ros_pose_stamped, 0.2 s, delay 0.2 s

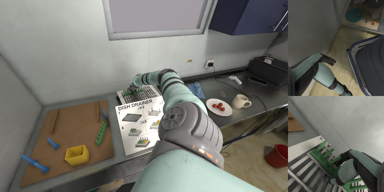R 487 -654 901, 1 0 -100, 83 -55 1, 38, tips 13 14 105, 18 65 106, 3 65 105. L 86 275 537, -56 -40 -73, -67 -29 68, 81, tips 13 10 103, 18 -89 104, 3 -90 105. Base. Head -59 40. Camera 50 -74 1496, 38 -65 -66, -86 -52 3
right_pose: {position: {x: 0.4868, y: -0.6537, z: 0.9008}, orientation: {x: 0.881, y: 0.473, z: 0.006, w: 0.001}}
right_gripper: {position: 0.0381}
right_thumb: {thumb_x: 0.0126, thumb_y: 0.0142, thumb_z: 0.1047}
right_index: {index_x: 0.0175, index_y: 0.0649, index_z: 0.1059}
right_middle: {middle_x: 0.0034, middle_y: 0.0649, middle_z: 0.1053}
left_pose: {position: {x: 0.0864, y: 0.2751, z: 0.5374}, orientation: {x: 0.789, y: -0.489, z: -0.146, w: 0.341}}
left_gripper: {position: 0.0806}
left_thumb: {thumb_x: 0.0128, thumb_y: 0.0104, thumb_z: 0.1033}
left_index: {index_x: 0.0178, index_y: -0.0890, index_z: 0.1043}
left_middle: {middle_x: 0.0034, middle_y: -0.0895, middle_z: 0.1052}
base: {forward: 0.0000, left: 0.0000, turn_left: 0.000}
head: {pan: -1.027, tilt: 0.703}

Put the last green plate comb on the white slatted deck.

right_pose: {position: {x: 0.4874, y: -0.6540, z: 0.9214}, orientation: {x: 0.881, y: 0.473, z: 0.006, w: 0.001}}
right_gripper: {position: 0.0380}
right_thumb: {thumb_x: 0.0127, thumb_y: 0.0143, thumb_z: 0.1042}
right_index: {index_x: 0.0175, index_y: 0.0650, index_z: 0.1059}
right_middle: {middle_x: 0.0034, middle_y: 0.0656, middle_z: 0.1051}
left_pose: {position: {x: 0.0864, y: 0.2750, z: 0.5374}, orientation: {x: 0.789, y: -0.490, z: -0.145, w: 0.341}}
left_thumb: {thumb_x: 0.0127, thumb_y: 0.0104, thumb_z: 0.1033}
base: {forward: -0.0001, left: -0.0001, turn_left: 0.000}
head: {pan: -1.025, tilt: 0.702}
